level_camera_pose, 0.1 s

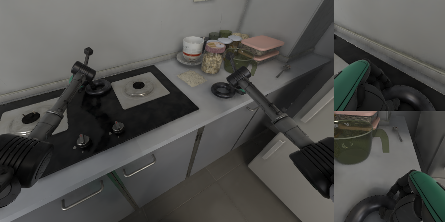R 328 428 585, -13 84 53, 96 -2 27, 9, tips 18 31 124, 15 67 125, 7 44 70, -10 40 63, -21 40 56. L -395 419 590, 4 84 54, 100 1 -9, 11, tips 17 -27 124, 16 -63 125, 7 -44 64, -10 -42 56, -22 -41 51. Base. Head 0 35. Camera 433, 0 71 70, 100 0 0
R582607396487584553596498527009t500500500i500500500m500500500r500500500l500500500 L401605398504584554600501491011t500500500i500500500m500500500r500500500l500500500 B500500500 E500500

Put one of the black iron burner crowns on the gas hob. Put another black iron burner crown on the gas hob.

R582608396487584552596498527000t502539480i507461481m500500497r500500498l500501499 L401605398504584554600501491000t504459480i507539478m500499498r500500499
